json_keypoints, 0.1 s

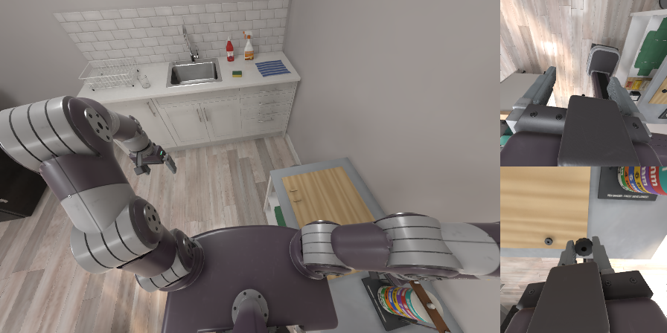R 9 -491 223, 0 -1 -100, -93 -35 0, 31. L 389 329 432, 0 0 -100, 0 -100 0, 94. Base. Camera 11 -6 995, 55 -3 -83, -6 -100 0
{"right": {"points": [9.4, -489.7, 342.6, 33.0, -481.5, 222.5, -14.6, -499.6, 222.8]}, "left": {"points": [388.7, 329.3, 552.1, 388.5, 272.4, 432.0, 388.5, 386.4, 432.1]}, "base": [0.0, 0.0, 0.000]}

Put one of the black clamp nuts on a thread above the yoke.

{"right": {"points": [-2.9, -524.1, 381.4, 16.5, -519.2, 261.3, -22.8, -530.5, 261.5]}, "left": {"points": [388.9, 329.4, 552.1, 388.8, 272.4, 432.1, 388.8, 386.4, 432.1]}}
